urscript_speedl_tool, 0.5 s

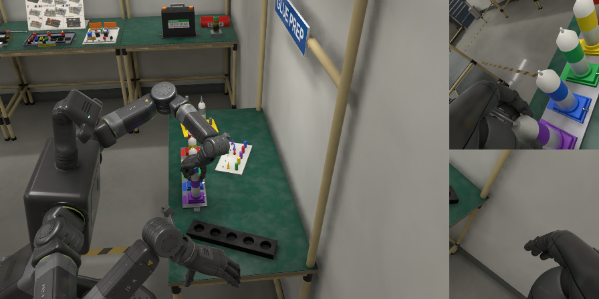R -35 876 637, 0 100 0, 98 0 20, 96, tips 15 -12 123, 21 106 124, 4 106 125, -13 107 122, -28 104 102. L -113 1029 1203, 0 100 0, 88 0 -48, 27, tips 19 -25 124, 24 -68 125, 6 -66 125, -10 -43 56, -22 -42 51. Base. Camera 1898, 0 60 80, 100 0 0

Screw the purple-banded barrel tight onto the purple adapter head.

speedl(in_tool([0.000, 0.000, 0.000, 0.00, 0.00, 0.00]), a=5) # right
rq_move(0) # right
set_thumb([0.000, 0.000, 0.000]) # right
set_index([0.000, 0.000, 0.000]) # right
set_middle([0.000, 0.000, 0.000]) # right
set_ring([0.000, 0.000, 0.000]) # right
set_little([0.000, 0.000, 0.000]) # right
speedl(in_tool([0.002, 0.000, -0.016, 0.00, 0.00, 0.00]), a=5) # left
rq_move(132) # left
set_thumb([-0.003, 0.020, 0.000]) # left
set_index([0.000, -0.021, 0.000]) # left
set_middle([0.002, -0.028, 0.000]) # left
set_ring([0.001, 0.003, 0.003]) # left
set_little([0.001, 0.002, 0.008]) # left
set_base([0.000, 0.000, 0.000])
